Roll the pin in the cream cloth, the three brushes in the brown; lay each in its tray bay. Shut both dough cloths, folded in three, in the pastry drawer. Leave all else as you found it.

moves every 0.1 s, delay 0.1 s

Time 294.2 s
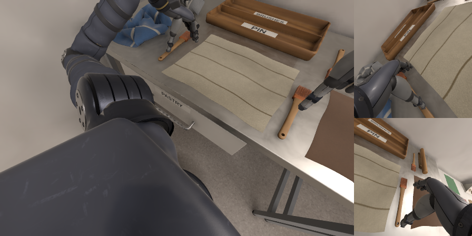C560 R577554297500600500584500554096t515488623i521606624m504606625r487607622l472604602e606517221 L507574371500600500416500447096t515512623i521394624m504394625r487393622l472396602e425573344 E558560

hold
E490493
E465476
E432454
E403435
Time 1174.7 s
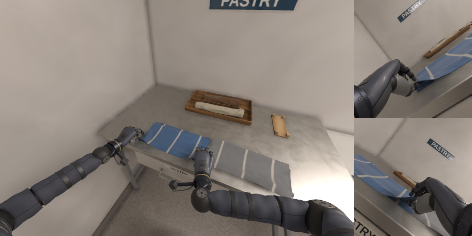C540 R528639345512572568512431571012t516535624i521564625m504560625r488564621l473564609e597607275 L454639378537572559463569439003t515466624i516440625m506456570r490459561l478461557e387605269 E511540

R500498498t500498500m500504500 L499497498t500502500m500500502r500500502l501501502
R499498497 L499498498i500502500m500500502l501501502
R498499497t500501500 L499499497m500500502l500500502
R497500496 L498500495t500499500
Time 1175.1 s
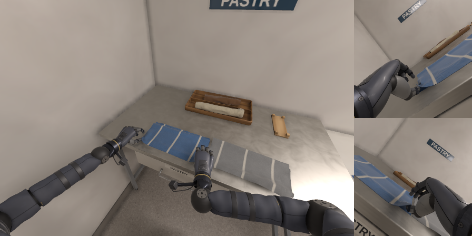C540 R528638345512572568512431571025t515526624i521566625m504567625r487567621l472568610e597607275 L453638377537572559463570439014t515474624i515432625m507456572r490460566l479461558e386605268 E511540

R497500494 L497500494m500500501
R497500491 L497500492
R496500490 L496500490
R495500488 L495499488
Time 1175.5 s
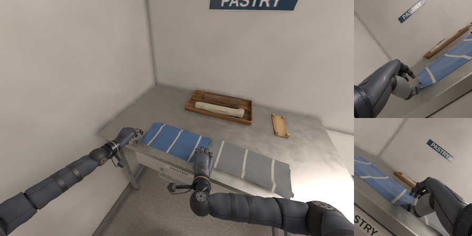C540 R527638342512572568512431571025t515527624i521566625m504567625r487567621l472568610e596608274 L452638375537572559463569439013t515473624i515433625m507456574r490460566l478461560e385604265 E511540

R494499487e498502499 L495499487
R494497486e497501500 L494497486
R493494485 L493494485
R494492486 L494492486
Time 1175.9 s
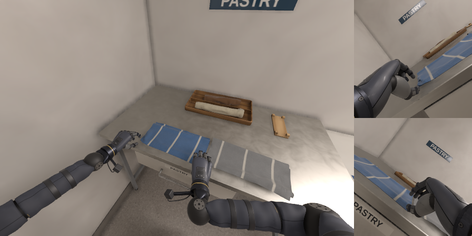C540 R524637336512572568512431571025t515527624i521566625m504567625r487567621l472568610e595609274 L450638369537572559463570439013t515473624i515433625m507456574r490460566l478461560e383603260 E511540

R495489489 L496489489
R497486492 L497486492
R498485495 L498485495
R499490498 L499490497
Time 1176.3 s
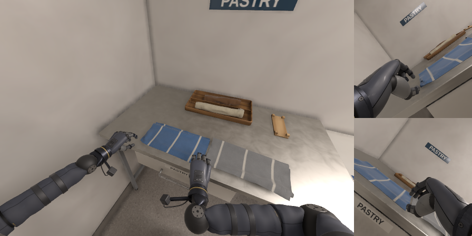C540 R522633331512572568512431571025t515527624i521566625m504567625r487567621l472568610e594610274 L448633364537572559463570439013t515473624i515433625m507456574r490460566l478461560e380601254 E511540

hold
hold
hold
hold
B499500499
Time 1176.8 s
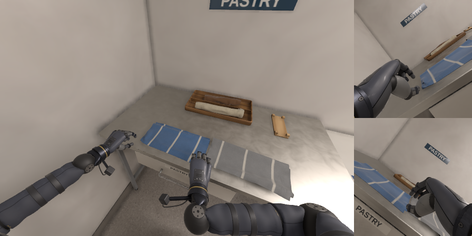C540 R521630331512572568512431571025t515527624i521566625m504567625r487567621l472568610e594610274 L447631363537572559463569439013t515473624i515433625m507456574r490460566l478461560e380601253 E511540

B492500495
B479500486
B464501476
R501497494 B453501467
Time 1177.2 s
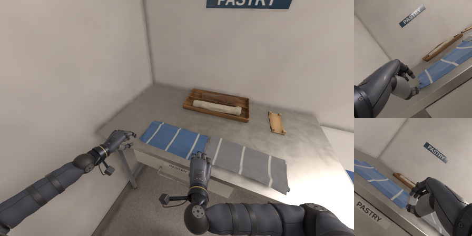C540 R521631330512573568512431572024t515527624i521566625m504567625r487567621l472568610e593610275 L447631362537572558463569438013t515473624i515433625m507456574r490460566l478461560e380600252 E511540

L501496496 B445502463
B442502461
B444502463
B451502468
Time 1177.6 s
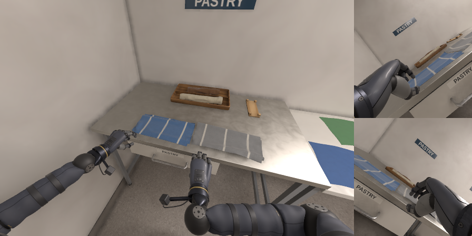C540 R522630331512572568512431571024t515527624i521566625m504567625r487567621l472568610e593610278 L448630364537572559463569439013t515473624i515433625m507456574r490460566l478461560e380601255 E511540

B460501474
B472501483
R499501503 L499502502 B487500492
hold
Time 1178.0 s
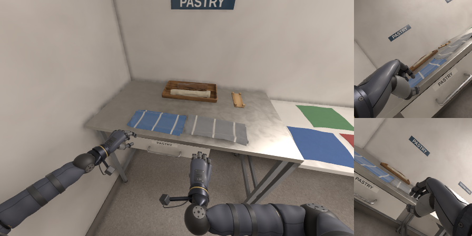C540 R522630331512572568512431571024t515527624i521566625m504567625r487567621l472568610e594610276 L448630364537572559463570439013t515473624i515433625m507456574r490460566l478461560e380601255 E511540

hold
hold
hold
hold
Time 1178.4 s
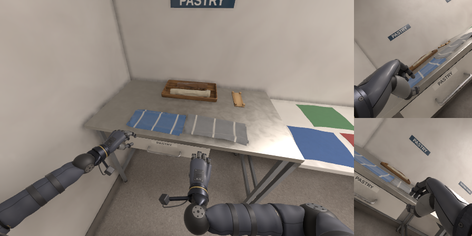C540 R521630330512572568512431571024t515527624i521566625m504567625r487567621l472568610e594610273 L447631363537572559463569438013t515473624i515433625m507456574r490460566l478461560e380600253 E511540

hold
hold
hold
hold
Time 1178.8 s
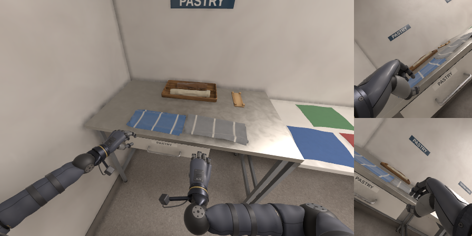C540 R521630331512572568512431571024t515527624i521566625m504567625r487567621l472568610e594610274 L447631363537572559463569439013t515473624i515433625m507456574r490460566l478461560e380600253 E511540

hold
Lt499503501i500496501m499500503
Lt499513502i500485502m499501515r500502510l501501503
Lt500525502i500472501m498484538r499493535l502502519
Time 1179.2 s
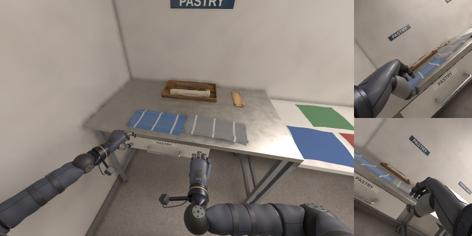C540 R521630331512572568512431571024t515527624i521566625m504567625r487567621l472568610e594610274 L447630363537572559463570439016t515475625i515431626m506457576r490460566l478461560e380601253 E511540

Lt501529499i505468498m498452546r497462553l498483543
Lt501527497i503480498m498440534r498437543l493447542
Li505488498m500455513r499449521l490437522
Lm500479500r500469502l495458502
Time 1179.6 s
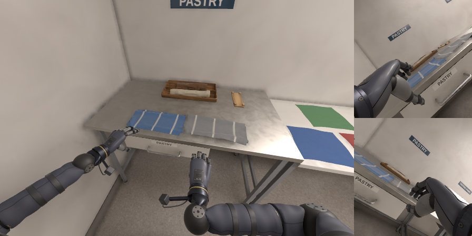C540 R521630331512572568512431571024t515527624i521566625m504567625r487567621l472568610e594610274 L447630363537572559463570439090t515508624i519398625m504406626r488414623l474429609e380601253 E511540

Lm500493499r500487498l500480493
Lr500492498l501492496
hold
Lt500497501i500501500m500501500r500499499l500499500
